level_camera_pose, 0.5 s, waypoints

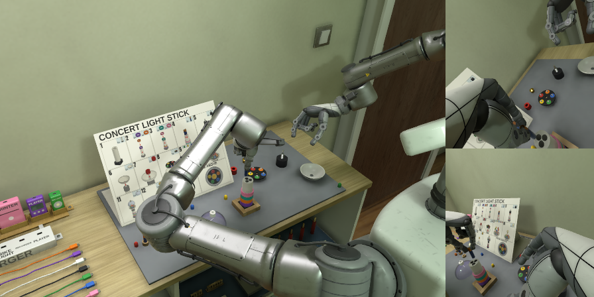R 287 771 1126, -43 71 -56, -80 0 60, 33, tips 13 17 134, 17 85 135, 7 47 80, -11 43 71. L 95 798 1012, 0 100 3, 7 3 -100, 0, tips 17 -39 134, 18 -60 136, 7 -48 68, -11 -46 60. Base. Camera 986, 2 59 81, 100 -3 0
R572693531457571444420500560033t500500500i500500500m500500500r500500500 L524699503500600503507503400000t500500500i500500500m500500500r500500500 B500500500

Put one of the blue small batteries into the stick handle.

L525701504500600504505504400000t501485495i502515494m500501500
